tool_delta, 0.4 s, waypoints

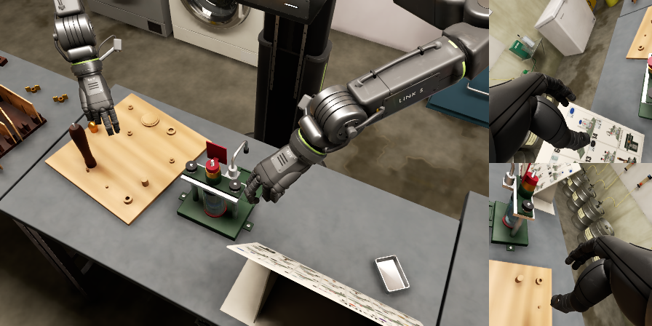R -293 747 662, -1 100 -1, 38 -1 -92, 49, tips 13 8 104, 20 70 106, 5 70 105, -8 34 56, -17 33 50. L 60 663 424, 0 100 0, 92 0 39, 50, tips 12 -8 104, 20 -70 106, 5 -71 105, -8 -34 56, -18 -33 50. Base. Camera 985, 2 81 59, 100 -2 0

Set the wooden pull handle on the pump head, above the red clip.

R411421536500502458499t500500500i500500500m500500500r500500499l500500500 L500500500500500500499t500500500i500501500m500500500r500500500l500500500 B500500500
